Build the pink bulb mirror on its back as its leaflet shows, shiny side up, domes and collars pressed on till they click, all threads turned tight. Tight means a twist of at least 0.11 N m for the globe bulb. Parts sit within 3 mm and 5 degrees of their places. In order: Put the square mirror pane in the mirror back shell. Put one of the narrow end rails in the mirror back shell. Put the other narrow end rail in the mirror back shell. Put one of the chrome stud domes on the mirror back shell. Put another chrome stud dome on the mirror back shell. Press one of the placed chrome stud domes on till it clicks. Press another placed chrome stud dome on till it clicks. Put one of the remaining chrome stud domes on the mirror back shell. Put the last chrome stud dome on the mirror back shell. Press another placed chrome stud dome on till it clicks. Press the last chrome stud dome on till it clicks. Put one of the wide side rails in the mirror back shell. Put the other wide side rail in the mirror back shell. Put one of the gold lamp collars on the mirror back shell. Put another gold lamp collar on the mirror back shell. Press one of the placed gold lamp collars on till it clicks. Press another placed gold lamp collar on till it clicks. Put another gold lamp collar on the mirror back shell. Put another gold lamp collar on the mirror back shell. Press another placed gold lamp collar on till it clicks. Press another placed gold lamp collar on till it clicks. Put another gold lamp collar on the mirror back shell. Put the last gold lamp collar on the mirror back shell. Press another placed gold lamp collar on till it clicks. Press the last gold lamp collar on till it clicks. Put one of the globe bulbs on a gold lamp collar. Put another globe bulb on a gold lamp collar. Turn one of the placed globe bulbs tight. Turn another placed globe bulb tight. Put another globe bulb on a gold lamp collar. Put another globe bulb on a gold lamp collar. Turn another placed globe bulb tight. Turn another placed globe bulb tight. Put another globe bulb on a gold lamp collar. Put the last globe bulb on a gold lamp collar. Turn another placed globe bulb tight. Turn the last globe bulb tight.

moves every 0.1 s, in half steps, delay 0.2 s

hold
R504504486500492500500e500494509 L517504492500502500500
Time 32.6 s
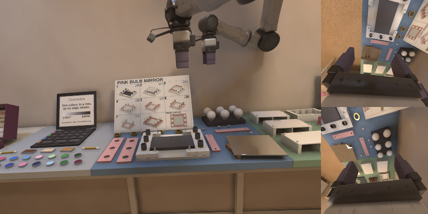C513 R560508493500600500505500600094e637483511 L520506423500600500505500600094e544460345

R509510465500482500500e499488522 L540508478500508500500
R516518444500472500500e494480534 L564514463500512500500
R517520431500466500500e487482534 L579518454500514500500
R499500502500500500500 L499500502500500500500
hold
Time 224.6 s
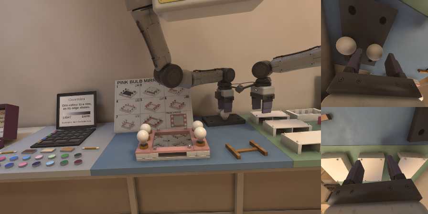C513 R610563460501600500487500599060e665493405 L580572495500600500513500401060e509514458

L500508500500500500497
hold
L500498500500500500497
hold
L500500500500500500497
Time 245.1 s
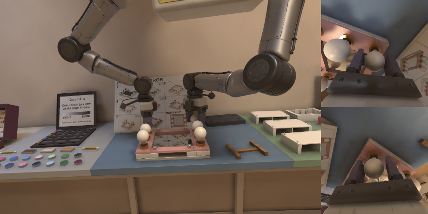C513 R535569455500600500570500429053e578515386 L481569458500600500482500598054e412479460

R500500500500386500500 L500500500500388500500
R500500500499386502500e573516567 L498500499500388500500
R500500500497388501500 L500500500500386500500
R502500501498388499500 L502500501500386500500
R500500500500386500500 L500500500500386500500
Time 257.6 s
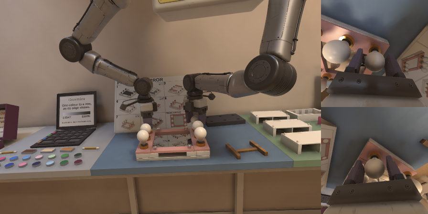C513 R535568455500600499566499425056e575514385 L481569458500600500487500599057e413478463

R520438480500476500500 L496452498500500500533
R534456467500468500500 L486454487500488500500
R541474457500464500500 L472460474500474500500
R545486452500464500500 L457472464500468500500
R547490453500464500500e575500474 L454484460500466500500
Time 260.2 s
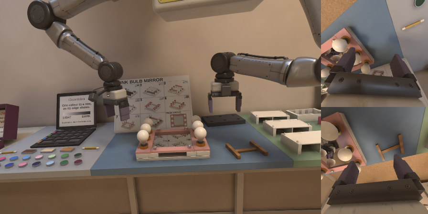C513 R559551431500600500599500485089e612511369 L454551435501600500427501568090e396449451

done
